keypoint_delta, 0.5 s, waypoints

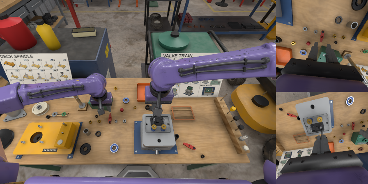R 73 452 251, 0 100 0, -100 0 -1, 5. L -174 584 319, 0 100 0, -100 0 -6, 28. Base. Camera 716, 0 80 60, 100 0 0

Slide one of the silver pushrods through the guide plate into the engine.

R500520500495499500504499500 L500500500 B500500500
